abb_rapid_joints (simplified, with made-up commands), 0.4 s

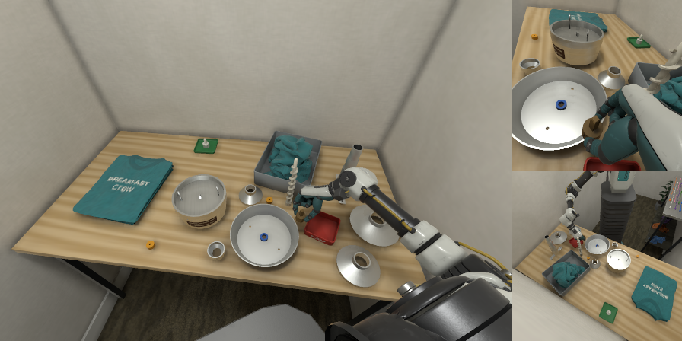R joints -5 51 100 86 -63 -17, 386 -338 109, -18 40 -90, 90 43 1, 14, tips 15 27 124, 15 66 125, 6 45 62, -10 43 56, -22 41 51. Torso joints 446. Base. Head -23 46. Camera 65 -37 750, 64 -27 -72, -39 -92 0
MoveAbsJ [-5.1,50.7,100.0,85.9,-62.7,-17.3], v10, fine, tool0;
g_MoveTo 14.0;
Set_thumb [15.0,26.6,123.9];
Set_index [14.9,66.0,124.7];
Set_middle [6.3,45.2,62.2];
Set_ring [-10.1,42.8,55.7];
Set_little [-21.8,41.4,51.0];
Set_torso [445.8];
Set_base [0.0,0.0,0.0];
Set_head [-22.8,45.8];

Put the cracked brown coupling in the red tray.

MoveAbsJ [-5.5,56.6,84.7,100.0,-63.0,-34.8], v300, fine, tool0;
g_MoveTo 0.0;
Set_thumb [19.3,60.2,110.0];
Set_index [20.0,34.9,111.5];
Set_ring [-10.2,43.1,55.5];
Set_little [-21.4,41.4,51.0];
Set_base [-0.1,0.2,0.0];
